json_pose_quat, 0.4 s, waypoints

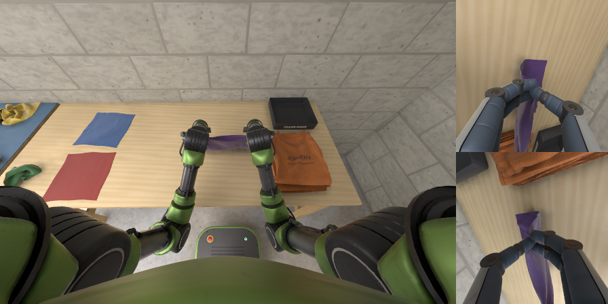R 560 -110 169, 37 0 -93, -93 8 -37, 0, tips 0 -5 142, 12 7 144, -12 6 144. L 557 115 169, 37 1 -93, 92 10 37, 0, tips 0 4 141, 12 -1 143, -12 -7 145. Base. Head 0 58. Camera 102 0 771, 53 0 -85, 0 -100 0
{"right": {"position": [0.560, -0.110, 0.169], "rotation": [0.139, -0.668, 0.721, -0.125], "gripper": 0.000, "thumb": [0.000, -0.005, 0.142], "index": [0.012, 0.007, 0.144], "middle": [-0.012, 0.006, 0.144]}, "left": {"position": [0.557, 0.115, 0.169], "rotation": [0.138, 0.659, 0.728, 0.129], "gripper": 0.000, "thumb": [0.000, 0.004, 0.141], "index": [0.012, -0.001, 0.143], "middle": [-0.012, -0.007, 0.145]}, "base": [0.000, 0.000, 0.000], "head": [0.000, 1.011]}

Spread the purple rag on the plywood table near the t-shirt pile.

{"right": {"position": [0.506, -0.111, 0.118], "rotation": [0.143, -0.667, 0.720, -0.128], "thumb": [0.000, 0.011, 0.133], "index": [0.012, -0.007, 0.138], "middle": [-0.012, -0.007, 0.138]}, "left": {"position": [0.504, 0.114, 0.118], "rotation": [0.141, 0.659, 0.727, 0.131], "thumb": [0.000, -0.012, 0.132], "index": [0.012, 0.008, 0.138], "middle": [-0.012, 0.009, 0.137]}, "base": [0.000, 0.000, -0.001]}
